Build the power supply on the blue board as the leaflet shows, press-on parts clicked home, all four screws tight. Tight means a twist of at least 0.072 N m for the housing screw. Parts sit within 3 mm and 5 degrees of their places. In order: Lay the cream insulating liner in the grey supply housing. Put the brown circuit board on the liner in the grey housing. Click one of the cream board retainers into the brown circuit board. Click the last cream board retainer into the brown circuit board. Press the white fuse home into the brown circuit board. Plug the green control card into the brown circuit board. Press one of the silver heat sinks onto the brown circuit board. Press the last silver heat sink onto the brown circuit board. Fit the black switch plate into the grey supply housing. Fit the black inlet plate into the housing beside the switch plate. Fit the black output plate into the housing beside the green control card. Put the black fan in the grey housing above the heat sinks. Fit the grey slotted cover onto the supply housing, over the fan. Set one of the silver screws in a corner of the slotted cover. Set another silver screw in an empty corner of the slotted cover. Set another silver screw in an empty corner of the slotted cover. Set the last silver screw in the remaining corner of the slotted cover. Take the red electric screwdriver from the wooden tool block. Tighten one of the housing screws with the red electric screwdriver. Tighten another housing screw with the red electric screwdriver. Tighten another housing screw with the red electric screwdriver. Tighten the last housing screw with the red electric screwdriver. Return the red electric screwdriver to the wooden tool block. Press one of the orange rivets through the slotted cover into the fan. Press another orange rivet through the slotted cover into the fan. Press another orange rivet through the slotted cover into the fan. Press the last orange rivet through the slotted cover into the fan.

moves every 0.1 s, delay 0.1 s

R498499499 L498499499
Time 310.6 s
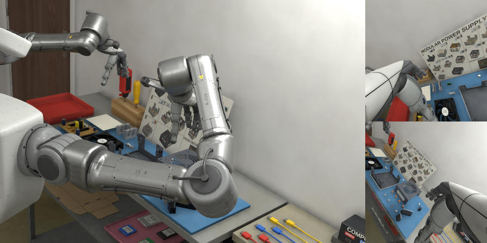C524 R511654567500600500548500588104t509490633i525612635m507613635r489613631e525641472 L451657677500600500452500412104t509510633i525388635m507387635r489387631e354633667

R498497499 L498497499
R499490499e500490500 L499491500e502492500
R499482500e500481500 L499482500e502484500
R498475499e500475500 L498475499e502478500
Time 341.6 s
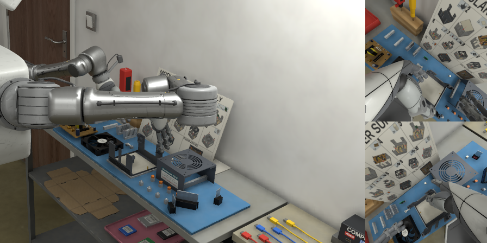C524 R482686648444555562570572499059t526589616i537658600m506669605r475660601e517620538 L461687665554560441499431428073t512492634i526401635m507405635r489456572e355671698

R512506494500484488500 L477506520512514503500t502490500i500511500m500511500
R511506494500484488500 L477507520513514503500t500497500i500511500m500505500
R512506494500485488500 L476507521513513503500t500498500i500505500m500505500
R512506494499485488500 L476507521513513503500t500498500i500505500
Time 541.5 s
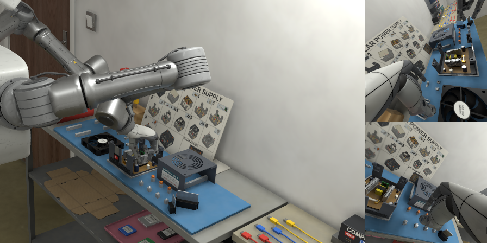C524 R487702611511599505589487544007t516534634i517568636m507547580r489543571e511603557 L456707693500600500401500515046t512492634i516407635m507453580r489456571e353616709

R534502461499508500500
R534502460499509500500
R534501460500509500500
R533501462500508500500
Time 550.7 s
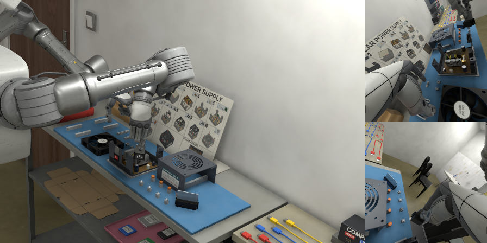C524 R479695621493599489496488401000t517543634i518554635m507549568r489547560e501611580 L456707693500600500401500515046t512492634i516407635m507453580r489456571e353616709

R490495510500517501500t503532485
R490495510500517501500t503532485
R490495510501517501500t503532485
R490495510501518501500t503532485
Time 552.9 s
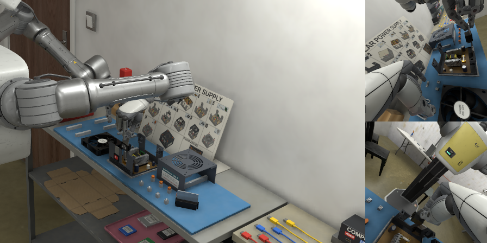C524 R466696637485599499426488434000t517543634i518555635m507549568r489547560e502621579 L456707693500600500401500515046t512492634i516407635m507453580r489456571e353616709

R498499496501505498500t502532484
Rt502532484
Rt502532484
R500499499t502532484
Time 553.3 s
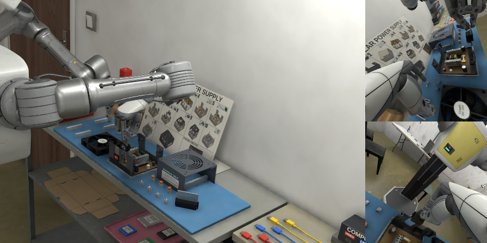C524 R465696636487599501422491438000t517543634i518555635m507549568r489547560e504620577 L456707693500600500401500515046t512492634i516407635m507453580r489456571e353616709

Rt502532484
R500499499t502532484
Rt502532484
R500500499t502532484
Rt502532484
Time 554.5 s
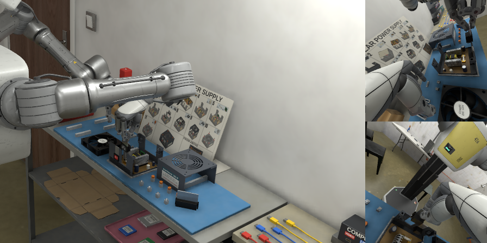C524 R466697637487599501422490439000t517543634i518555635m507549568r489547560e503621577 L456707693500600500401500515046t512492634i516407635m507453580r489456571e353616709

R501501497t502532484
R501501497t502532484
R501501497t502532484
R500502498t502532484
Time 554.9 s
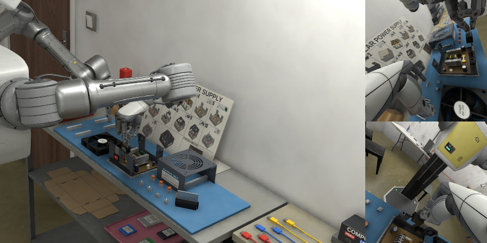C524 R466698636487599501421490439000t517543634i518555635m507549568r489547560e504621577 L456707693500600500401500515046t512492634i516407635m507453580r489456571e353616709

R499503499499500499500t502532484
R499503500498500498500t502532484
R499501500498500498500t502532484
Rt502532484
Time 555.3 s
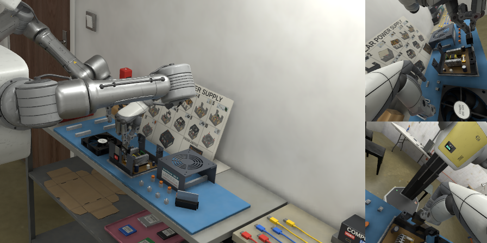C524 R466700637488599499421490439000t517543634i518555635m507549568r489547560e503622578 L456707693500600500401500515046t512492634i516407635m507453580r489456571e353616709

Rt502532484
Rt502532484
Rt502532484
Rt502532484
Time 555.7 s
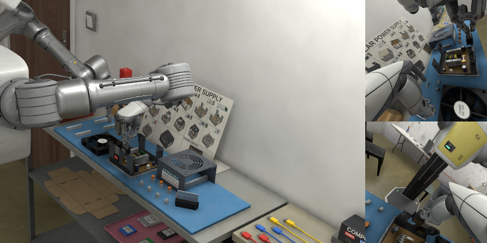C524 R466700637489599498421490439000t517543634i518555635m507549568r489547560e503622579 L456707693500600500401500515046t512492634i516407635m507453580r489456571e353616709

R499501499499500498500t502532484
R498505500496499496500t502532484
R497508501494499495500t502532484
R497510501495500495500t502532484
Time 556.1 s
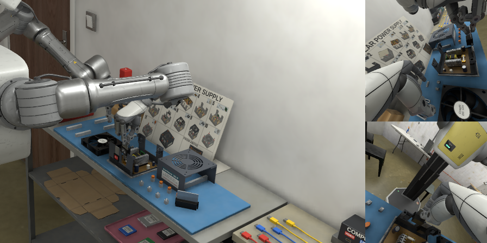C524 R466701637491600496421491439000t517543634i518555635m507549568r489547560e501622581 L456707693500600500401500515046t512492634i516407635m507453580r489456571e353616709

R498512500t502532484
R500514498499500499500t502532484
R500514498t502532484
R500513498t502532484
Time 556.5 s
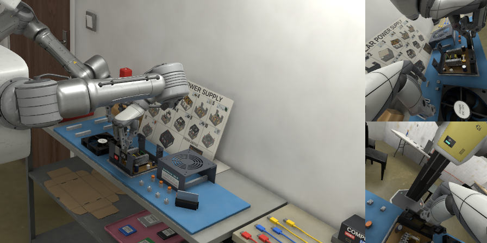C524 R465706637495599490421491439000t517543634i518555635m507549568r489547560e499625584 L456707693500600500401500515046t512492634i516407635m507453580r489456571e353616709

R500511498500500499500t502532484
R500509498t501532484
R500506498t501532484
Rt501532484
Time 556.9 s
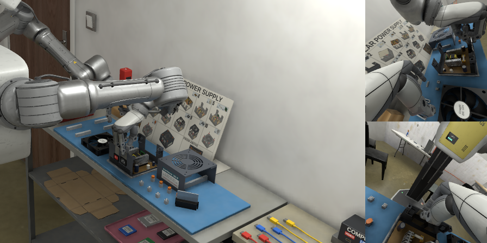C524 R465711637496599490421491439000t517543634i518555635m507549568r489547560e498628585 L456707693500600500401500515046t512492634i516407635m507453580r489456571e353616709

Rt501532484
R500500499t501532484
Rt501532484
Rt501532484
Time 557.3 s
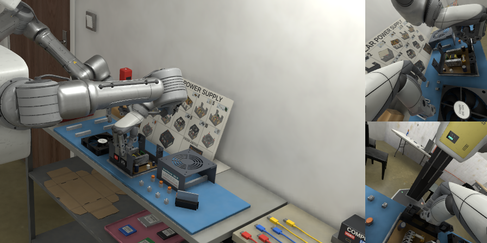C524 R465712637496599490421491439000t517543634i518555635m507549568r489547560e498629586 L456707693500600500401500515046t512492634i516407635m507453580r489456571e353616709

Rt500517494i503484494
Rt500499500i500499500
R500500498i499500500
Ri498501500
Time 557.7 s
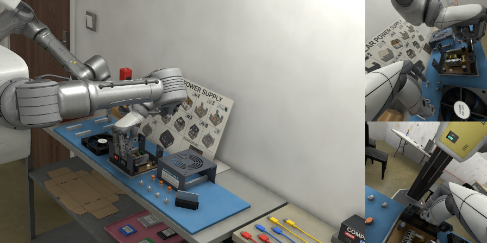C524 R465712637496599490421491439000t517542634i520555636m507549568r489547560e498629586 L456707693500600500401500515046t512492634i516407635m507453580r489456571e353616709

Rt500500499
Rt500499500i500501500
Rt499496500i498509501m500500501
Rt499493500i497516500m500499506r500498505
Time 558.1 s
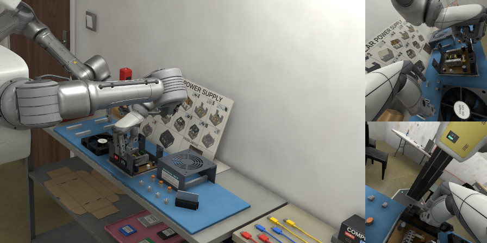C524 R465712637496599490421491439000t517540634i518556636m507549568r489547560e498629586 L456707693500600500401500515046t512492634i516407635m507453580r489456571e353616709

Rt499493500i497519499r500497507
Rt500497500i499508499m500500506r500498508
Rt500501500i500498499m499501504r500499506
Rm500500502r500499504
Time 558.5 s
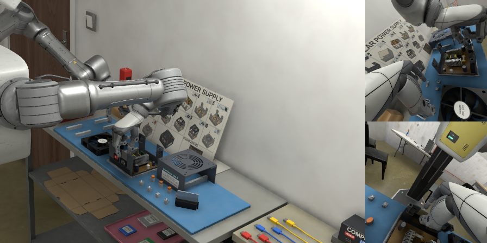C524 R465712637496599490421491439011t516533634i516572635m507548574r489544567e498629586 L456707693500600500401500515046t512492634i516407635m507453580r489456571e353616709

Rt500502500m500500502
Rm500500502
R500495498m500500502r500500501
R500488498m500500502
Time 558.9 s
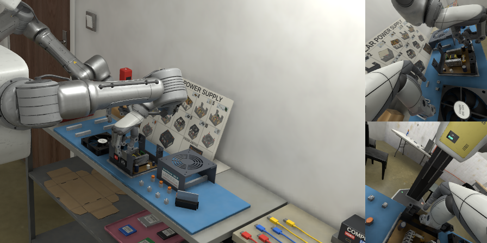C524 R465712637496599490421491439006t516535634i517566635m507548577r489543571e498629586 L456707693500600500401500515046t512492634i516407635m507453580r489456571e353616709

R500479499m500500502
R500471499
R499473498m500499501
R499485498m500499501
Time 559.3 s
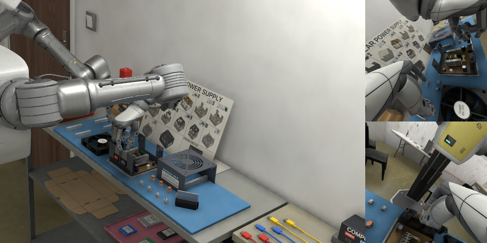C524 R465704637496599490421491439006t516535634i517566635m507548579r489543571e499624585 L456707693500600500401500515046t512492634i516407635m507453580r489456571e353616709

R500496498
hold
hold
R503500496500494500500t500498500i500502500 L505499502500507500500
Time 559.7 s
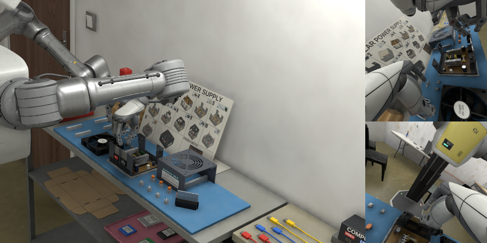C524 R465701637496599490421491439005t516535634i517566635m507547580r489543571e499622584 L456707693500600500401500515046t512492634i516407635m507453580r489456571e353616709

R506499493500487499500e494496507 L510499507500514500500e534472493
R508499491500484499500e493494509 L515498511501517500500e534481493
R508500491500484499500 L515498511501518500500e522509498
R508500492500483499500 L514499509500519501500e513529501
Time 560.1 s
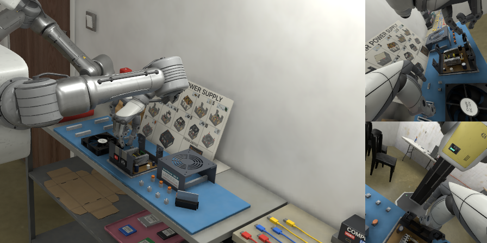C524 R467701635498599490431492429008t516533634i517567635m507547580r489543571e498620586 L460707696501600500405501530046t512492634i516407635m507453580r489456571e361609707

R508499493500483499500 L513498509500519501500
R508499492500483498500 L513499509500520500500
R508500491500483498500 L514499510500520500500
R508500491500483498500 L515499510500519500500
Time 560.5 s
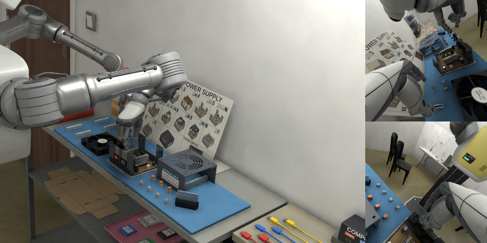C524 R471701633502600490450493414008t516533634i517567635m507547580r489543571e496617587 L466707701500600500417500555046t512492634i516407635m507453580r489456571e366621707

R509500491499483499500 L515499510501519500500
R509499491499483499500 L510499507501514500500
R508499491500483498500
R507499491500483498500
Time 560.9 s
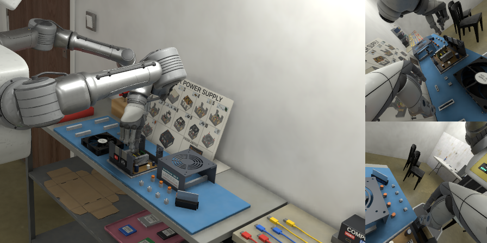C524 R475701629506599491473493404008t516533634i517567635m507547580r489543571e495614588 L472707705500600499434501575046t512492634i516407635m507453580r489456571e377630704

R507499491500483499500
R508500491500483499500
R509500491500483498500
R510500491499483498500
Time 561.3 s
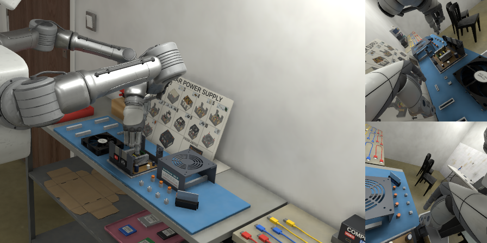C524 R478701626510599493497493400008t516533634i517567635m507547580r489543571e495611588 L471707705500600500434500575046t512492634i516407635m507453580r489456571e377630704

R509499491499483499500
R508499491500483499500
R508499491501483499500
R508500491500483499500
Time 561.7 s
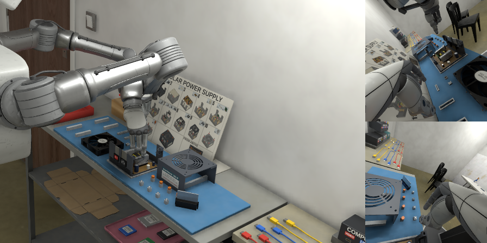C524 R482702623513599495522493403008t516533634i517567635m507547580r489543571e495607587 L472707705500600500434500575046t512492634i516407635m507453580r489456571e377630704

R509500491500483498500
R509500491500483498500e500491497
R509499491500483499500e500489496
R508499491500483499500
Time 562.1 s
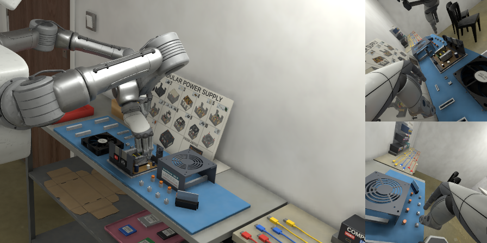C524 R486702620515599500546492411008t516533634i517567635m507547580r489543571e495603585 L472707705500600500434500575046t512492634i516407635m507453580r489456571e377630704

R509499491501483499500
R509500491501483499500
R509500491500483499500
R509500491500483499500
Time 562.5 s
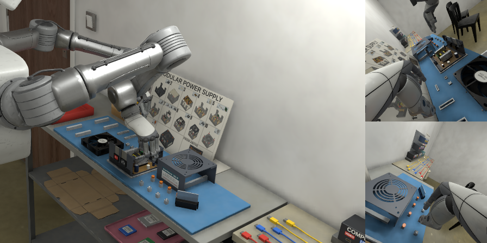C524 R490702617516599504566492425008t516533634i517567635m507547580r489543571e496598582 L472707705500600500434500575046t512492634i516407635m507453580r489456571e377630704

R509499491501483499500
R508499491501484499500
R508499491501484499500
R509500491500483500500
